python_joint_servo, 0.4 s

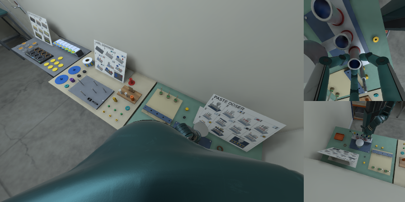R joints 59 -14 140 -22 -92 -153, 167 -228 155, -1 0 -100, 8 100 0, 29, tips 0 -22 152, 20 11 152, -20 11 152. Torso joints 772. Base. Camera 95 -8 842, 49 -6 -87, -12 -99 0
arm.servo_j([1.032, -0.243, 2.446, -0.385, -1.601, -2.662])
arm.gripper.move(0.029)
arm.move_thumb(0.000, -0.022, 0.152)
arm.move_index(0.020, 0.011, 0.152)
arm.move_middle(-0.020, 0.011, 0.152)
torso.move(0.772)
base.move(0.000, 0.000, 0.000)

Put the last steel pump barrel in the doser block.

arm.servo_j([1.029, -0.250, 2.439, -0.389, -1.588, -2.652])
arm.gripper.move(0.014)
arm.move_thumb(0.000, -0.013, 0.148)
arm.move_index(0.008, 0.004, 0.146)
arm.move_middle(-0.008, 0.004, 0.146)
